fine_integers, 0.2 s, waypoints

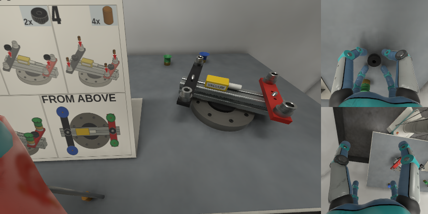R 491 -309 360, 0 0 -100, 0 100 0, 126, tips 0 -73 123, 72 0 123, 0 72 123, -72 0 123. L 342 544 20, 1 0 -100, 8 100 0, 47, tips 0 30 123, 31 0 123, 0 -30 123, -31 0 123. Base. Head 34 46. Camera 143 45 257, 58 39 -72, 56 -83 0
49143,-30946,35971,3,-31398,-2,12610,0,-7257,12321,7239,0,12327,0,7239,12327,-7240,0,12327,34193,54363,2037,1288,31276,31,4733,0,3042,12341,3065,0,12330,0,-3031,12321,-3074,0,12291,0,0,0,5937,7965

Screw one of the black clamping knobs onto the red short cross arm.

49158,-30939,35975,3,-31406,-1,12610,0,-7253,12323,7235,0,12329,0,7235,12329,-7235,0,12329,34262,54360,1688,1452,31333,2,4738,0,3064,12347,3098,0,12338,0,-3066,12329,-3107,0,12299,0,1,0,5810,7863
